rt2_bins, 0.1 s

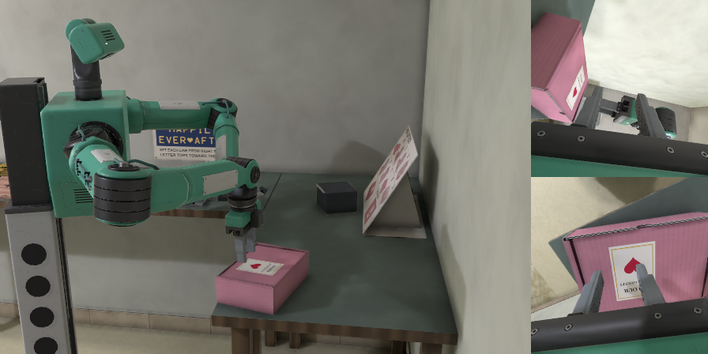R 424 -365 115, 6 7 -100, 55 83 9, 44. L 491 -187 170, 29 -95 -5, 7 -3 100, 44. Base. Camera 212 -1707 714, 18 94 -29, 98 -19 -1

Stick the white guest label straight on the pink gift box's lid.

0 120 116 134 133 122 134 150 128 128 128 128 128 128 154 128 128 128
